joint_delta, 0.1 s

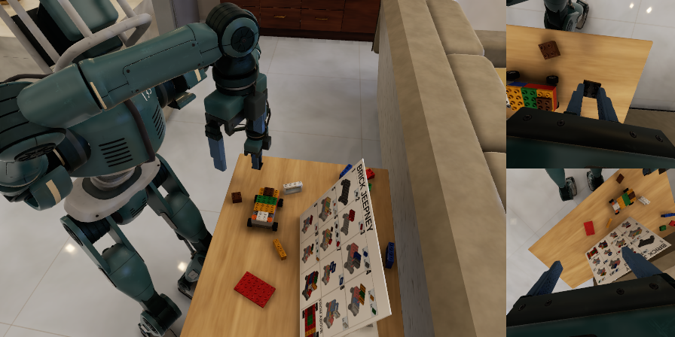R joints 136 6 -105 72 -44 97 -117, 416 15 505, 0 0 -100, 0 100 0, 110. L joints 57 95 -96 139 60 -63 66, 220 346 91, 0 0 -100, -27 96 0, 25. Torso joints 385. Base. Camera 723 -373 929, -42 58 -70, 83 56 -3

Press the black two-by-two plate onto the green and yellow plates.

R500500500499500500500500 L531409543495536421581475 B500500500
